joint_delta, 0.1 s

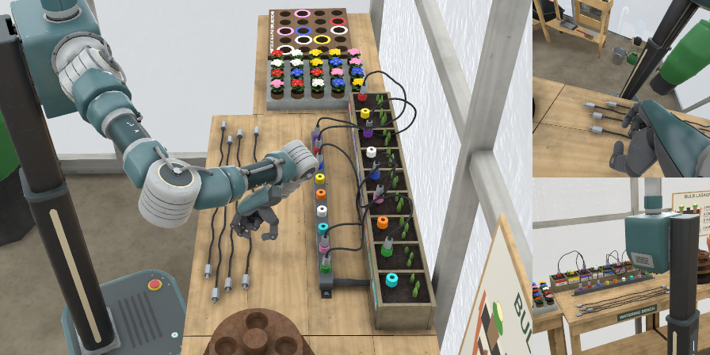R joints 34 79 -54 99 96 -98 -116, 311 -415 101, -6 -28 -96, -75 65 -14, 14, tips 17 27 106, 17 68 108, 6 43 75, -10 40 66, -21 40 60. Torso joints 762. Base. Camera -40 -1353 1192, 28 69 -67, 92 -40 -3

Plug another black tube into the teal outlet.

R523449446477438426439501t500499500i500500500m500500500r500500500l500500500 B500500500
